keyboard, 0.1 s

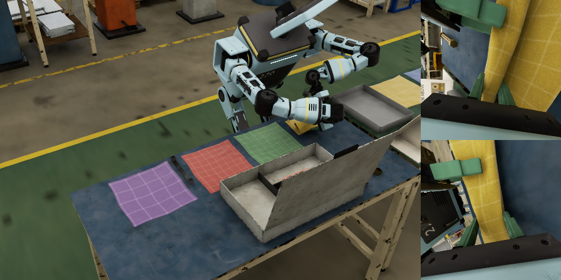R 484 1230 1751, -29 71 65, 36 71 -61, 53. L 562 1239 1814, 29 71 -65, -35 71 62, 28. Base. Camera 1272, -1 61 80, 100 1 0

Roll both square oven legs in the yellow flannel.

R> x10 L> x9
